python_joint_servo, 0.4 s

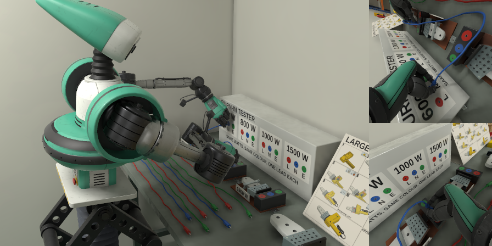R joints 61 2 -87 83 6 -89 159, 532 119 884, 57 45 -69, 53 -84 -12, 1, tips 14 35 124, 16 58 126, 7 44 68, -10 41 60, -22 40 54. L joints 70 55 -68 62 104 -56 -114, 639 388 921, 61 20 -77, 3 96 28, 2, tips 14 -33 125, 16 -56 126, 6 -44 68, -10 -41 61, -22 -40 55. Torso joints 292. Base. Camera -220 -1143 1559, 38 86 -34, 91 -41 -2
right.servo_j([1.073, 0.042, -1.527, 1.443, 0.102, -1.550, 2.780])
right.gripper.move(0.001)
right.move_thumb(0.014, 0.035, 0.124)
right.move_index(0.016, 0.058, 0.126)
right.move_middle(0.007, 0.044, 0.068)
right.move_ring(-0.010, 0.041, 0.060)
right.move_little(-0.022, 0.040, 0.054)
left.servo_j([1.216, 0.963, -1.182, 1.083, 1.821, -0.970, -1.994])
left.gripper.move(0.002)
left.move_thumb(0.014, -0.033, 0.125)
left.move_index(0.016, -0.056, 0.126)
left.move_middle(0.006, -0.044, 0.068)
left.move_ring(-0.010, -0.041, 0.061)
left.move_little(-0.022, -0.040, 0.055)
torso.move(0.292)
base.move(0.000, 0.000, 0.000)

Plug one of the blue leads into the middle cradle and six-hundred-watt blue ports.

right.servo_j([1.051, 0.043, -1.524, 1.434, 0.064, -1.534, 2.754])
right.gripper.move(0.000)
right.move_thumb(0.015, 0.047, 0.120)
right.move_index(0.018, 0.047, 0.122)
right.move_middle(0.007, 0.044, 0.065)
right.move_ring(-0.010, 0.042, 0.058)
right.move_little(-0.022, 0.041, 0.052)
left.servo_j([1.238, 0.926, -1.187, 1.025, 1.809, -0.997, -2.026])
left.gripper.move(0.000)
left.move_thumb(0.015, -0.056, 0.116)
left.move_index(0.020, -0.033, 0.116)
left.move_middle(0.006, -0.044, 0.065)
left.move_ring(-0.010, -0.042, 0.058)
left.move_little(-0.021, -0.041, 0.053)
